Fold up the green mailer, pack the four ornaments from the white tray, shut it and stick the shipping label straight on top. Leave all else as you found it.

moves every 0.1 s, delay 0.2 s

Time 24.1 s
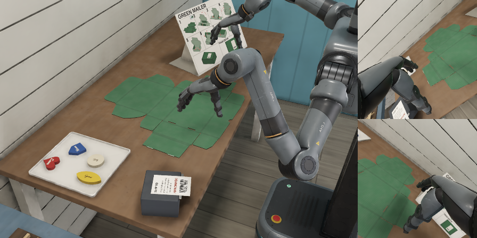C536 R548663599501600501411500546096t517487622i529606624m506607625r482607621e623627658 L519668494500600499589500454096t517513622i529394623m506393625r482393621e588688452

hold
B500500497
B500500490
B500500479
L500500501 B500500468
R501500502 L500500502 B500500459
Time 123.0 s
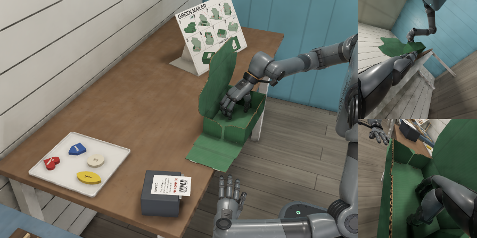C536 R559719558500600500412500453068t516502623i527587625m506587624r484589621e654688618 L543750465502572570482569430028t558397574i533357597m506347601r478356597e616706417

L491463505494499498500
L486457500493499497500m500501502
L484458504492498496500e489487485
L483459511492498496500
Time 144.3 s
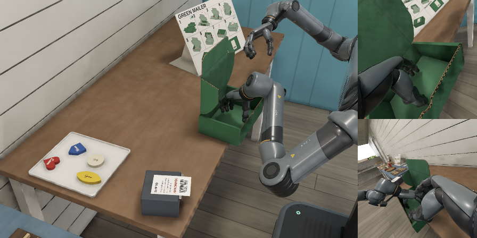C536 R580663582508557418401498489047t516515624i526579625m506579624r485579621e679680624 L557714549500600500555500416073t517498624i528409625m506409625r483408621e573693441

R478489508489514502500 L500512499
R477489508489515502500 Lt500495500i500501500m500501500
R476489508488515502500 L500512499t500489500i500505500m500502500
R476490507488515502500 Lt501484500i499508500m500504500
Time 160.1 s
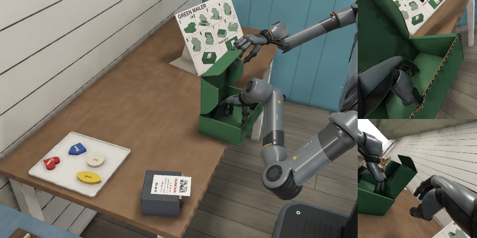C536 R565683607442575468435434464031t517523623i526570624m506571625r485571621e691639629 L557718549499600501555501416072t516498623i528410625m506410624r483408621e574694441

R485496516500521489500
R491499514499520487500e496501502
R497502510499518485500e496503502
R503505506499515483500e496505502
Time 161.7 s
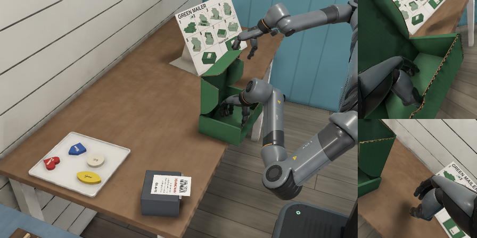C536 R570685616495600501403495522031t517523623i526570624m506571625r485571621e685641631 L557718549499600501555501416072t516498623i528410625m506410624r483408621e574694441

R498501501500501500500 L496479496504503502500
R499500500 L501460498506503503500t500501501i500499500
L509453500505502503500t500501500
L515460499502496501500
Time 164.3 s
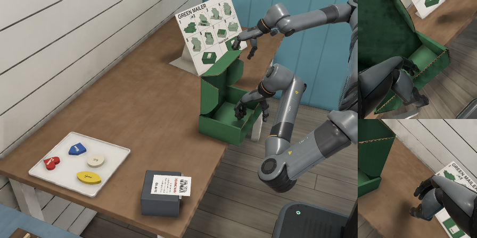C536 R570685616495600501403495523031t517523623i526570624m506571625r485571621e685640631 L572709541512599491580484443073t517498623i528409625m506409624r483408621e573695448

hold
Le490489496
Le479474492
Le475465491
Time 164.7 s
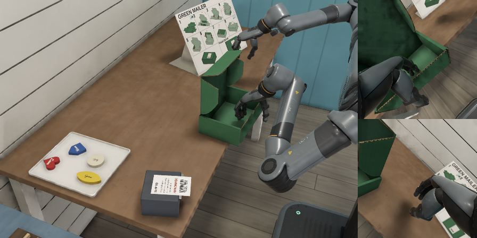C536 R570685616495600501403495523031t517523623i526570624m506571625r485571621e685640631 L572709540513599490580484443073t517498623i528409625m506409624r483408621e573695448

Le477463492
Le479462494
Le480460495
Le485465498
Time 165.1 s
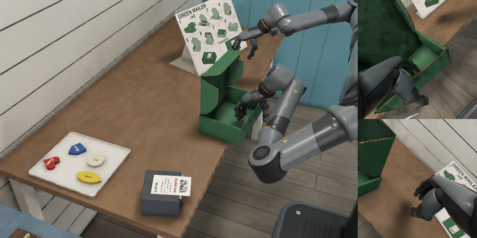C536 R570685616495600501403495523031t517523623i526570624m506571625r485571621e685640631 L572709540512599490581485443073t517498623i528409625m506409624r483408621e563681445

L500499500500500499500e492479498
hold
hold
L500500500t500497500i500501500m500502500r500502500
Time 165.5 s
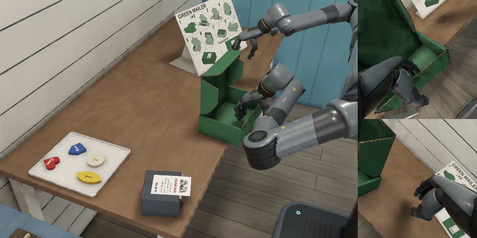C536 R570685616495600501403495523031t517523623i526570624m506571625r485571621e685640631 L572709540513599490581484443073t517498623i528409625m506409624r483408621e557668444

Lt500494500i500504500m500505500r501505500
Lt500493500
Lt500494500i500504500m500505500r500505500
Lt500495500i500504500m500505500r500505500
Lt500495500i500504500m500505500r500505500
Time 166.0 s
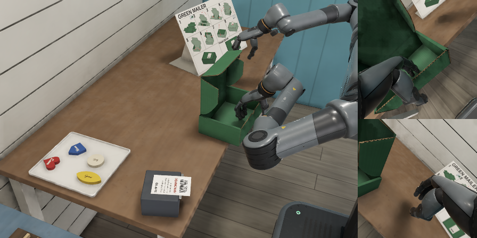C536 R570685616495600501403495523031t517523623i526570624m506571625r485571621e685640631 L572709540513599490580484443063t517492623i527412625m506413624r484413621e557667444

Lt500495500i500504500m500505500r500505500
Lt500496500i500504500m500505500r500505500
Lt500496500i500505500m500505500r500505500
Lt500496500i500505500m500505500r500505500
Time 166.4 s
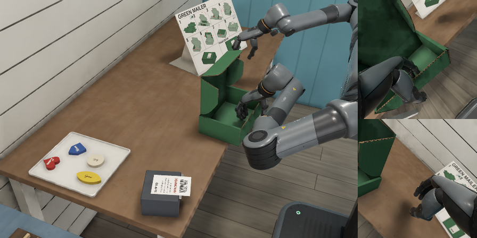C536 R570685616495600501403495523031t517523623i526570624m506571625r485571621e685640631 L572709540513599490580484443052t517487623i527417625m506419624r484419621e557667444

Li500505500m500504500r500505500
Lt500497500i500505500m500504500r500505500
Lt500497500i500505500m500504500r500505500
Lt500497500i499505500m500504500r500505500
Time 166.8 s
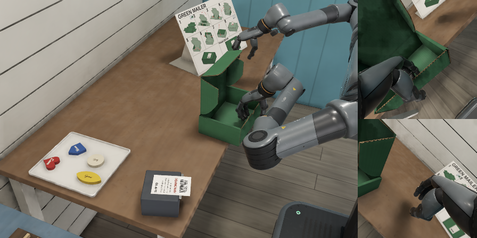C536 R570685616495600501403495523031t517523623i526570624m506571625r485571621e685640631 L572709540513599490580484443042t517483623i526423625m506425624r485425621e557667444

Lt500497500i499506500m500504500r500505500
Lt500496500i499506500m500504500r500505500
Li499506500m500504500r500505500
Lt500496500i499506499m500504500r500505500
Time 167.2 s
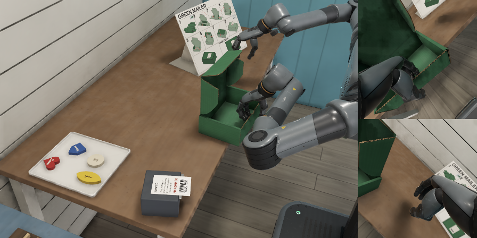C536 R570685616495600501403495523031t517523623i526570624m506571625r485571621e685640631 L572709540513599490580484443033t517479623i526429625m506430624r485431621e557667444

Lt499496500i499506499m500504500r500505500
Lt499496500i499505500m500504500r500505500
Lt500496500m500504500r500505500
Lt500496500i500504500m500504500r500505500
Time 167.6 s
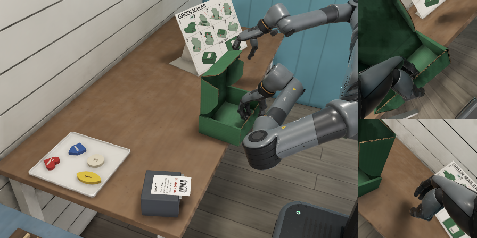C536 R570685616495600501403495523031t517523623i526570624m506571625r485571621e685640631 L572709540513599490580484443023t517475623i525437624m506435624r486437621e557667444

Lt500496500i500505500m500504500r500505500
Lt500496500i500505500m500504500r500505500
Lt500495500i500505500m500504500r500505500
Lt500495500i500500499m500504500r500505500
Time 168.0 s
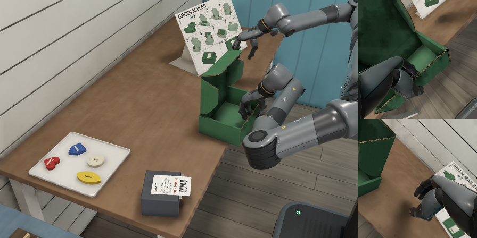C536 R570685616495600501403495523031t517523623i526570624m506571625r485571621e685640631 L572709540513599490580484443014t517470623i525441625m506439624r487443621e557667444

Lt500495500i500499500m500505500
Lt500495500i500498500m500505500
Lt500495500m500505500
Lt500495500
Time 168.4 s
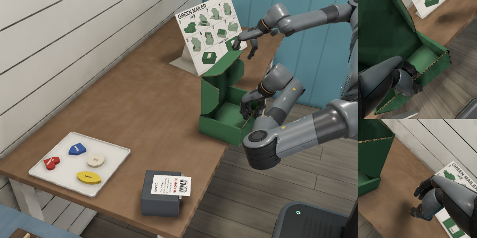C536 R570685616495600501403495523031t517523623i526570624m506571625r485571621e685640631 L572709540513599490580484443005t517465623i524442624m506445624r487448621e557667444

Lt500496499i500503499m500501499r500502500
Lt502481492i499511496m500505497
L500501499t505467483i498519492m500510494
Lt506463478i498520490m500513493r501507497
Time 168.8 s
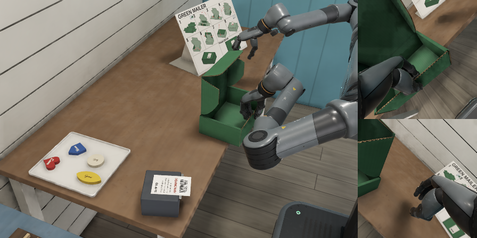C536 R570685616495600501403495523031t517523623i526570624m506571625r485571621e685640631 L572709540513599490580484443001t517462624i524443624m506446625r487449621e557667444

hold
Lt506464479i498520490m500513493r501508496
hold
hold
L500501499
hold
L500501498
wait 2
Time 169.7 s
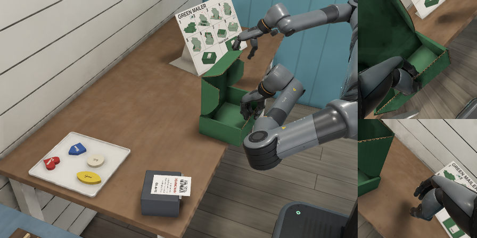C536 R570685616495600501403495523031t517523623i526570624m506571625r485571621e685640631 L572709540513599491580484442000t517460623i524446623m506447624r487450621e557667444

L500501499
hold
hold
L499501499
